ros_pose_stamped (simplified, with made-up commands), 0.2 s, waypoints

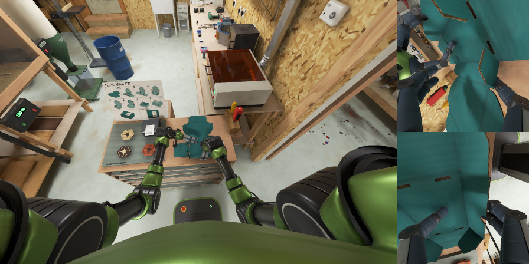R 449 -63 905, -12 27 -95, -99 7 15, 56, tips 0 -37 145, 12 36 146, -12 36 146. L 548 -4 946, -1 -83 -55, 63 42 -65, 96, tips 0 60 145, 12 -54 147, -12 -54 147. Base. Camera 97 -6 1761, 53 -5 -85, -9 -100 0
right_pose: {position: {x: 0.4493, y: -0.0628, z: 0.9052}, orientation: {x: -0.668, y: 0.728, z: 0.144, w: 0.048}}
right_gripper: {position: 0.0556}
right_thumb: {thumb_x: 0.0000, thumb_y: -0.0367, thumb_z: 0.1450}
right_index: {index_x: 0.0115, index_y: 0.0358, index_z: 0.1464}
right_middle: {middle_x: -0.0115, middle_y: 0.0362, middle_z: 0.1465}
left_pose: {position: {x: 0.5482, y: -0.0037, z: 0.9464}, orientation: {x: 0.299, y: 0.829, z: -0.447, w: 0.155}}
left_gripper: {position: 0.0965}
left_thumb: {thumb_x: 0.0000, thumb_y: 0.0599, thumb_z: 0.1448}
left_index: {index_x: 0.0115, index_y: -0.0538, index_z: 0.1471}
left_middle: {middle_x: -0.0115, middle_y: -0.0536, middle_z: 0.1470}
base: {forward: 0.0000, left: 0.0000, turn_left: 0.000}

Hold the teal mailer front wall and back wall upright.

right_pose: {position: {x: 0.4476, y: -0.0627, z: 0.8935}, orientation: {x: -0.667, y: 0.728, z: 0.154, w: 0.034}}
right_gripper: {position: 0.0708}
right_thumb: {thumb_x: 0.0000, thumb_y: -0.0521, thumb_z: 0.1458}
right_index: {index_x: 0.0115, index_y: 0.0359, index_z: 0.1464}
right_middle: {middle_x: -0.0115, middle_y: 0.0359, middle_z: 0.1462}
left_pose: {position: {x: 0.5335, y: -0.0056, z: 0.9456}, orientation: {x: 0.352, y: 0.819, z: -0.418, w: 0.174}}
left_gripper: {position: 0.1105}
left_thumb: {thumb_x: 0.0000, thumb_y: 0.0671, thumb_z: 0.1448}
left_index: {index_x: 0.0115, index_y: -0.0610, index_z: 0.1470}
left_middle: {middle_x: -0.0115, middle_y: -0.0608, middle_z: 0.1470}
